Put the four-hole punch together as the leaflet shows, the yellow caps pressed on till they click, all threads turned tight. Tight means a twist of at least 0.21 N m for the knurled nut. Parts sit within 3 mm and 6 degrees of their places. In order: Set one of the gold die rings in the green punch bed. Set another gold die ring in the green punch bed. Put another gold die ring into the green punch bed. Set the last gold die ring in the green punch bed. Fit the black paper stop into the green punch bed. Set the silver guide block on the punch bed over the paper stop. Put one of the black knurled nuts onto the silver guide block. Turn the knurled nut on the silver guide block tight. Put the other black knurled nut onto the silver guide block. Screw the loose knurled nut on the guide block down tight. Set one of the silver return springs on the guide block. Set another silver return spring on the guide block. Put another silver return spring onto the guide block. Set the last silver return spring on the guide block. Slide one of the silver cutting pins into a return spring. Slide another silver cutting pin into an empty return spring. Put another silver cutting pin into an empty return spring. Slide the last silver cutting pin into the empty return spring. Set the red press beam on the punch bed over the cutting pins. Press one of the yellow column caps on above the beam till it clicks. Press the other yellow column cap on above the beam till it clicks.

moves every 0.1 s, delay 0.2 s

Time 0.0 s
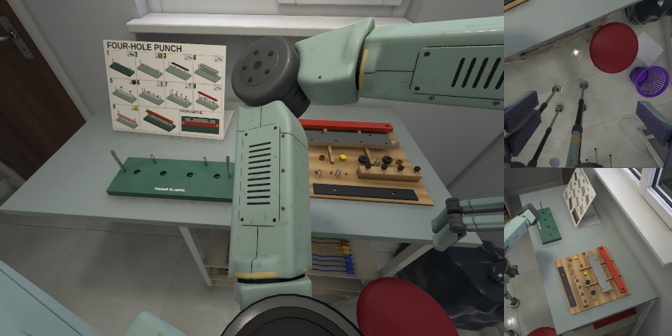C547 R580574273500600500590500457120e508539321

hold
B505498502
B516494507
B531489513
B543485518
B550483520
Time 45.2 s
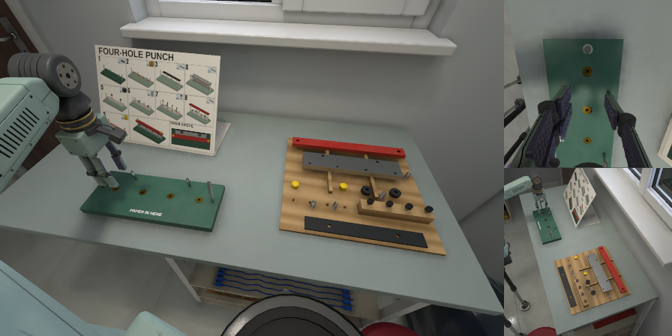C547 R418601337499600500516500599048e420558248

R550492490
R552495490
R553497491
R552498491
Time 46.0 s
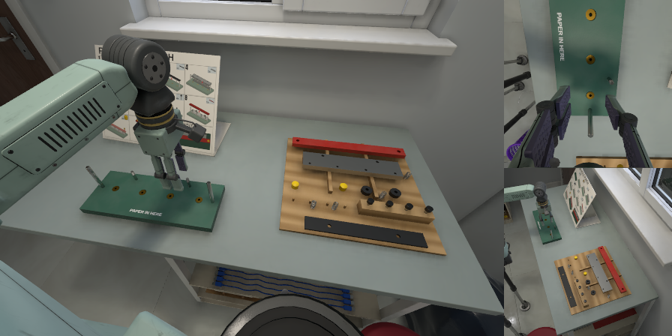C547 R463595328499600500516500599048e423551250

R553500491
R554500490
R553501490499500499500e510495532
R554501491e510501539
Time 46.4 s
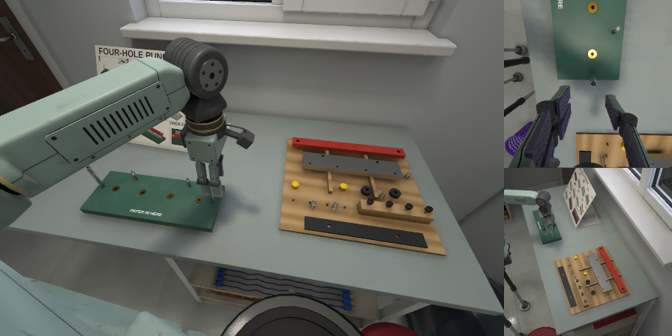C547 R488596323499600500516500599048e426545259

R552501491e514499539
R552501491e517502544
R553501490e521502546
R553502491e526506549
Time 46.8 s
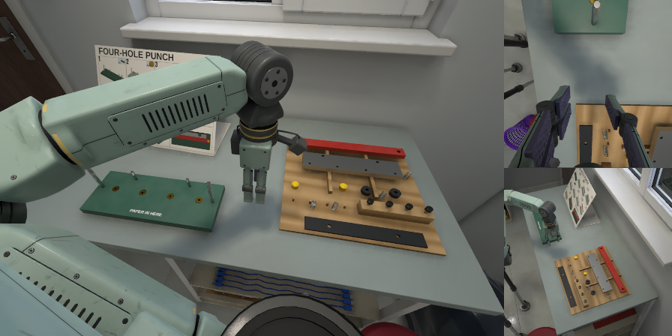C547 R511596319499600499516501599048e433544277

R551503491e530501545
R551504490e535501544
R552505490e539503544
R552507491500501499500e544509544
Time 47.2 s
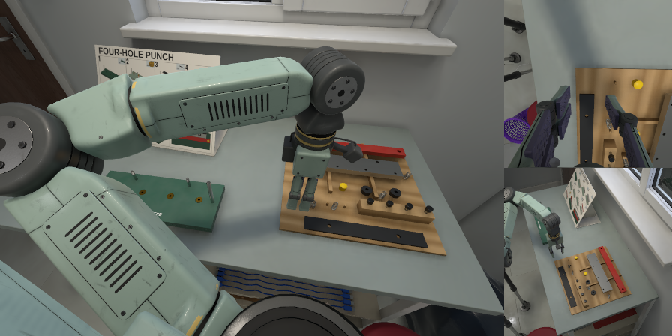C547 R531597315499600499516501599048e446544297

R552509491e547510541
R551512490e548504533
R546518491
R539522493
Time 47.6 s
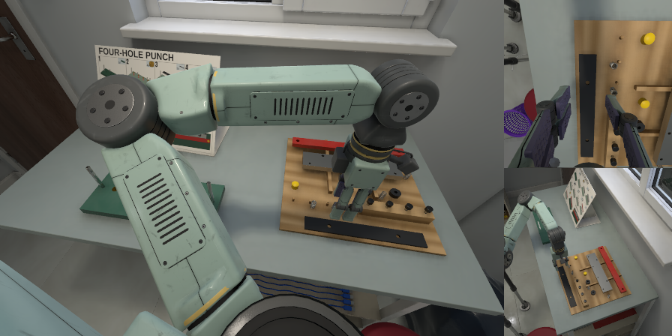C547 R554600311499600499517501599048e467546314

R524521496500500499500
R510518499
R502511500
hold
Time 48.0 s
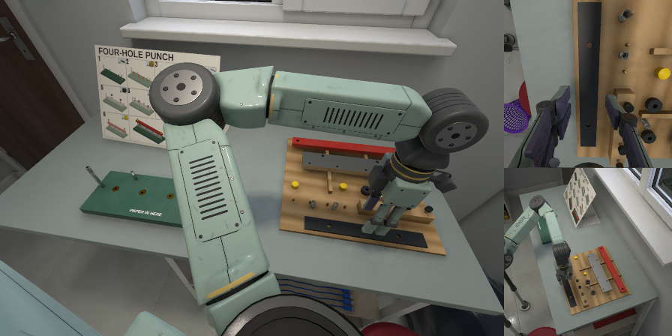C547 R568610308499600499517501599048e479547320

hold
hold
hold
R500507501
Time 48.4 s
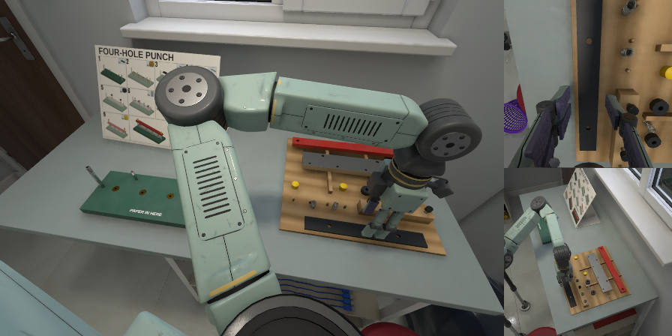C547 R568611308500600499517501599048e478548320

R500515500
R500520500
R500521500
R500516500
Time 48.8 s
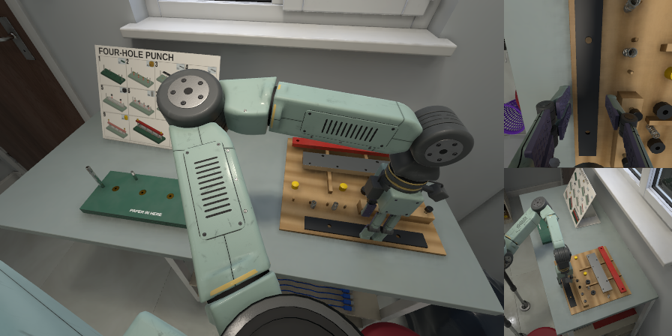C547 R568616308500600499517501599048e479550321

R500508500
R500503500
hold
hold
